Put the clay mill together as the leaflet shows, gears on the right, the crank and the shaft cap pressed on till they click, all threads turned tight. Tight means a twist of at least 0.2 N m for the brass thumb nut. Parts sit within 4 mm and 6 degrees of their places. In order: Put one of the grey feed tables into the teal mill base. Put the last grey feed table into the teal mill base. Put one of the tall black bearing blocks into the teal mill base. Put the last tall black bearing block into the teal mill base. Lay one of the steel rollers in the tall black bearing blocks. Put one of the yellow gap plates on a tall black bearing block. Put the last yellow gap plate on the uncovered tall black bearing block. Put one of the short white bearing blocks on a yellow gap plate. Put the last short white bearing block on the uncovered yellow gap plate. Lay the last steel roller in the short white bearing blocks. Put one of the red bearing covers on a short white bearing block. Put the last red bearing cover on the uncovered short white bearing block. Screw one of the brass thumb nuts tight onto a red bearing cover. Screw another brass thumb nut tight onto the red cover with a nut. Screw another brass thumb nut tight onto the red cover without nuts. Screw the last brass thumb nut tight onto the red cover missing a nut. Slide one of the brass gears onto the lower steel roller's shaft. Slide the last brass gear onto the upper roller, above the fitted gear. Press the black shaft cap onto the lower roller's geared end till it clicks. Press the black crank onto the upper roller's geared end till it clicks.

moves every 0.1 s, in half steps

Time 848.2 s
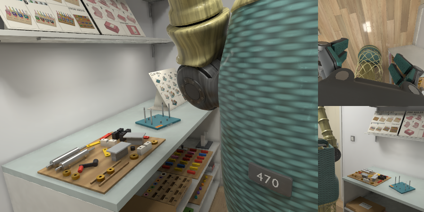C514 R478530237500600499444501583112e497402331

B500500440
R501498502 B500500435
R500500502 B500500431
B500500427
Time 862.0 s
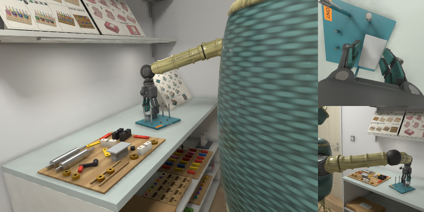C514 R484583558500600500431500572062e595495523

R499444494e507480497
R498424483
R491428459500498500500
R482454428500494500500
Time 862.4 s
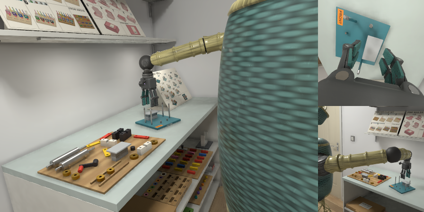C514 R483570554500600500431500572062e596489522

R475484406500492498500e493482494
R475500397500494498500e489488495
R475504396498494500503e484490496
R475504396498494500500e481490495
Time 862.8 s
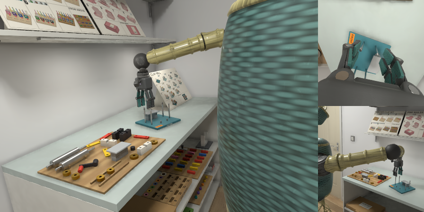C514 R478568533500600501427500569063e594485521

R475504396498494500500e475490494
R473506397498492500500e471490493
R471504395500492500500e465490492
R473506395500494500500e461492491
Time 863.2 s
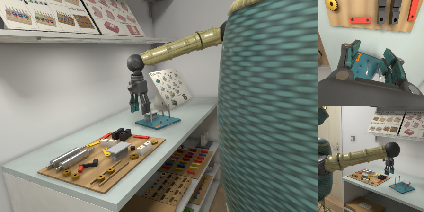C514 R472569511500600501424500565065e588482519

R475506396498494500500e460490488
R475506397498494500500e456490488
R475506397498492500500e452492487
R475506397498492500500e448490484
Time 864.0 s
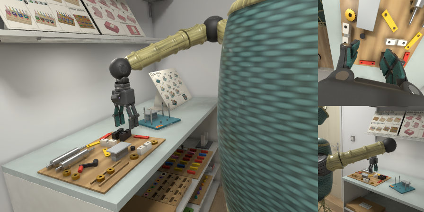C514 R461571466500600501418500557068e565478512

R476508400498492500500e437496473
R477510404e437500471
R483518424500496500500e450506478
R490530456
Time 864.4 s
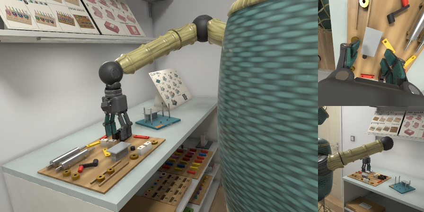C514 R456574446500600500416500554068e552478506

R495528485
hold
hold
R500498498
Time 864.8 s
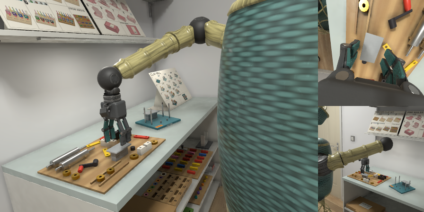C514 R455578444500600500415500553068e549479505

R500500498500498500500
hold
R500500500
R500508502
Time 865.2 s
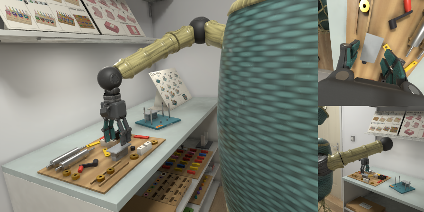C514 R455578444500600500415500553068e549479505

R500524502
R502534500
R500534500e495522505
R500524500
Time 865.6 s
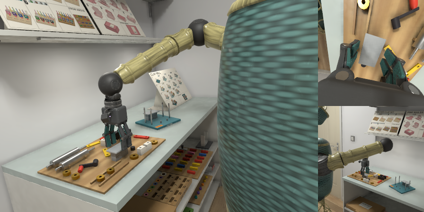C514 R455584444500600500415500553068e548483506

hold
hold
R499498498500500500460
R499500498500500500460
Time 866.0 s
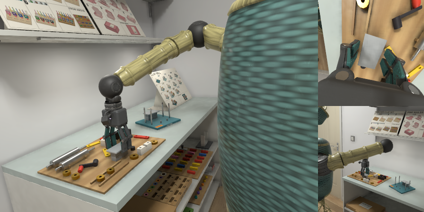C514 R455585444500600500415500553063e548483506

R500500498500500500460
R502500500500500500490
R500500500500500500490
R500500500500500500490
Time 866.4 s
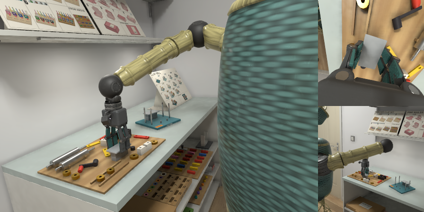C514 R455585444500600500415500553051e548483506

hold
hold
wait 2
R505482505
R513466515500502500500
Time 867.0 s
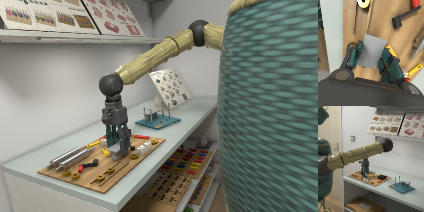C514 R456583445500600500415500553051e549482506

R532462540500504502500e555482521
R551470563500506500500e577488532
R561476580498506500500e590492536
R562478586500508500500e597494535
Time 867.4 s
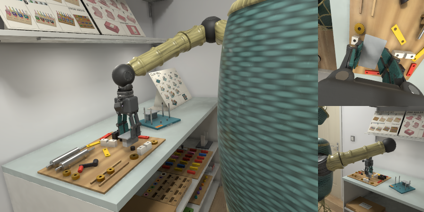C514 R467577459499600500417500556051e564479512

R559482588500508498500e594496530
R557484589500506498500e591498525
R555486591500508498500e588500521
R554488595500508498500e586502518
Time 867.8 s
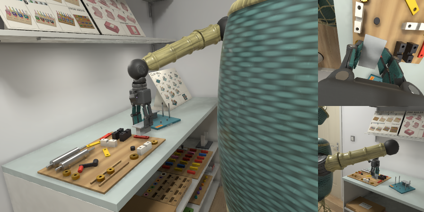C514 R479573479500600499421500561051e584479518

R551490596502508500500e585506516
R547490597502508500500e577508512
R545494597500508498500e568508508
R541494598500508498500e562508506
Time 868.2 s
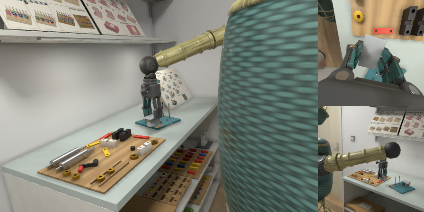C514 R490572500500600499425501566051e601481520

R538496599500508500500e558512506
R536498601502506500500e551512504
R533502602502506500500e545512502
R530502601502508499500e534512502
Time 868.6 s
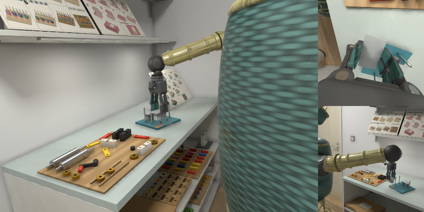C514 R498572522500600499428500569051e613484521

R526504599502508499500e526512502
R520506591502506500500e516516504
R513516565500504500500
R508526535
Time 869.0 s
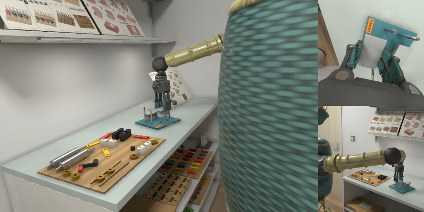C514 R503575539500600499431501572051e617487522

R501518513
hold
hold
R499500496
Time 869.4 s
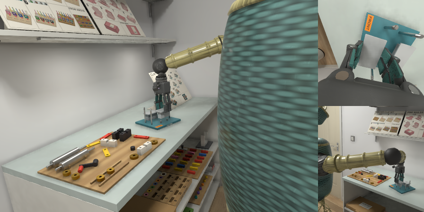C514 R503576540500600500431500572051e617488522

R499500498
hold
R499502498
R497508497
R497514497502500499500
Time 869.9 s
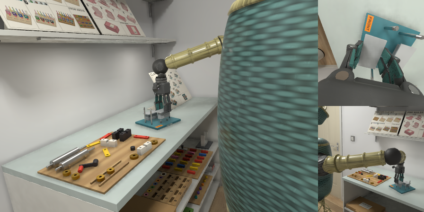C514 R502577539500600500431501572051e616488522

R499516498
R499516498500500500500
R500514500
R500516500
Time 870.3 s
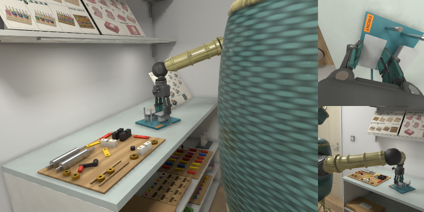C514 R502581539501600500431500572051e615489523

R499520498e497516503
R499514498
hold
R499502498
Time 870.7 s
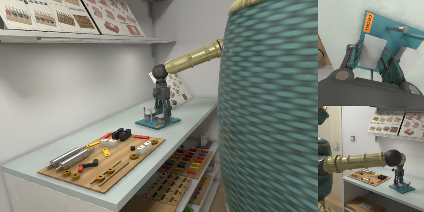C514 R502584539501600500431500572051e615491523

hold
hold
R499502498500500500511
hold
hold
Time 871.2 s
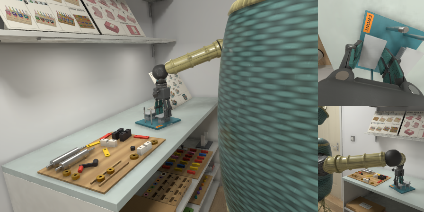C514 R502584539501600500431500572061e615491523

hold
R500490500500502500500
R497474497500504500500
R482468488500510500500
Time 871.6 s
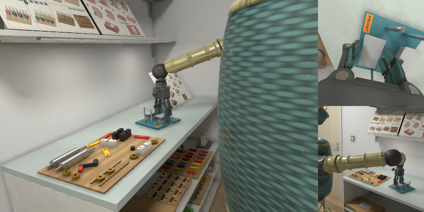C514 R502582539501600500432500573062e615490523

R464478477500518500500
R448490469500528500500e453492499
R439496463500532500500e443496499
R437498461500534500500e439492496
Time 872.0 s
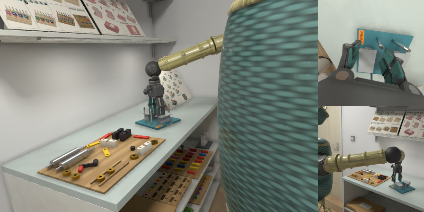C514 R492579533501600500447501585062e606487522

R437498461500536500500e438490494
R435498460500536500500e438490492
R436498458500534500500e436492491
R436498458500534502500e437492489
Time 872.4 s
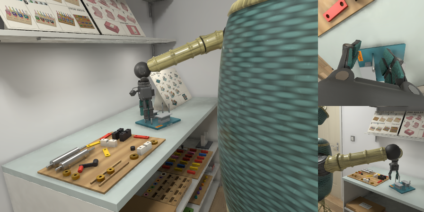C514 R478579525501600500471501596062e592485521

R438498459500534502500e439492488
R443498456500536500504e442492486
R446498452502536500500e444490485
R451498445502534500509e450488484
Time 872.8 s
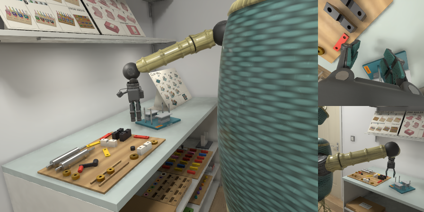C514 R465578515501600500497500600066e579483518

R456498440500534502500e453486483
R461498437500534502509e457488484
R469498431500534500500e459486482
R475500430500532500509e463484483
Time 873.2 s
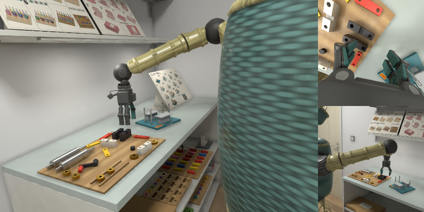C514 R457578502500600500523500597081e569480514

R484504437500528500500e471486485
R491514453500520502500
R496526474500510502500
R498526489498504500500
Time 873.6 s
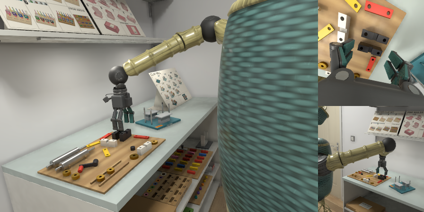C514 R454581492500600501538500593090e563479511

hold
R500502498500500500500
hold
R500500500
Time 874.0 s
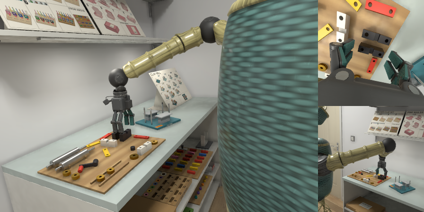C514 R454583491500600500538500592090e563479511

R500510502
R502524500500502500500
R504532501e497520505
R502532500e497522505
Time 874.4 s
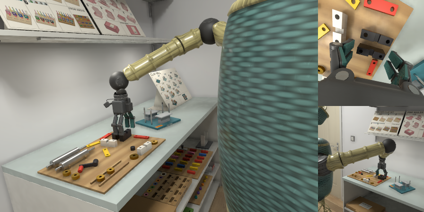C514 R454587491500600500539500592090e562482512

R500524502
R500512500
hold
hold
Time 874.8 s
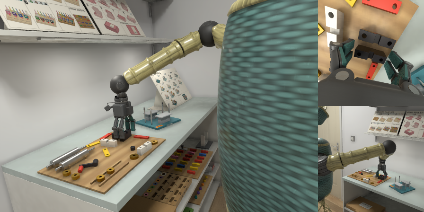C514 R454590492500600500539500592090e562484512

R499500498500500500460
R499500498500500500460
R500498498500500500460
R500498500500500500460
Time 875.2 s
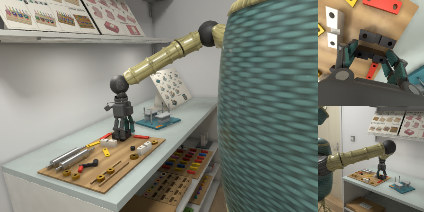C514 R454590491500600500539500592075e562483512

R500500500500500500490
R500500500500500500490
R500500500500500500490
hold
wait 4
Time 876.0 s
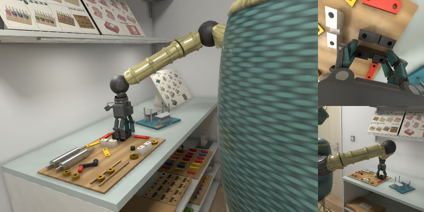C514 R454590492500600500539500592075e562483512

R501480502500498500500
R504462507500494500500
R513456522500482500500e527486506
R522464538500472500500e538496513
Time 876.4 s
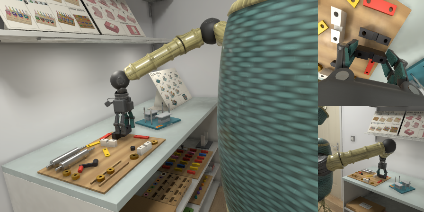C514 R456584494500600500533500594075e565481513

R527470550500466500500e543502516
R527470550500464500500e544500514
R527470550500462500500e542498512
R527470550500462498500e540500512
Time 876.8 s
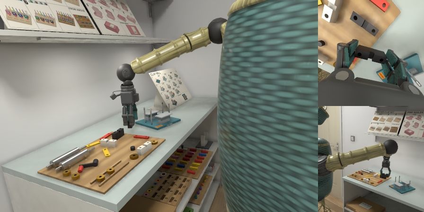C514 R462578504499600500507500600075e574481516

R529470552500462498500e540502512
R531470552500462500500e542504512
R531470552500462500500
R529470550500462500500
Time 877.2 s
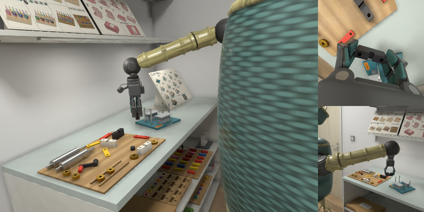C514 R468572516500600499478501598075e583481518

R527470550502462499500
R527470550502464499500e534502506
R527470550500464500500
R527470550500462500500
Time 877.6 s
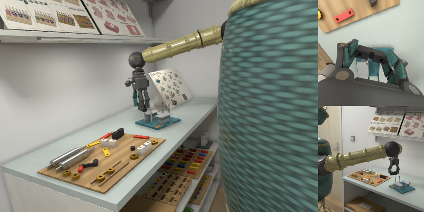C514 R475565527500600500452500587075e591481520

R526472547500464500500
R521478540500470500500
R516496528500478500500
R508514516502486499500e507516506
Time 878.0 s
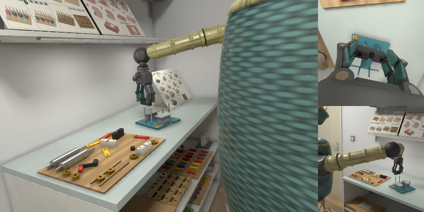C514 R480561535500600499433500574075e596482520

R503514507e501514504
R501506502e502504500
hold
hold
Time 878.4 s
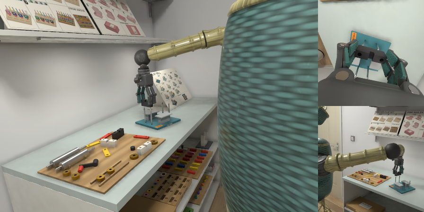C514 R480564537500600500431500572075e596483521

R498498500
hold
R499502498
R499506498
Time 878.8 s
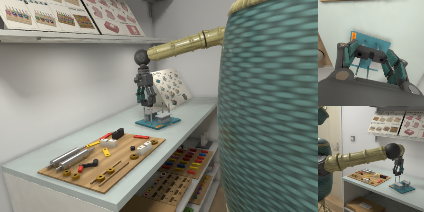C514 R480564537501600500431500572075e596483521

R500512498
R500514500
R500514500500500502500
R499512498
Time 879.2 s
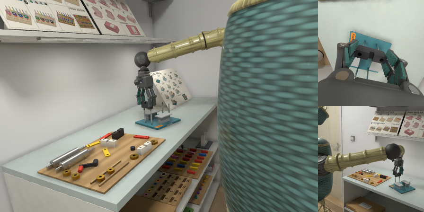C514 R480567537500600500431500572075e596484521

R500510498
hold
hold
hold
hold
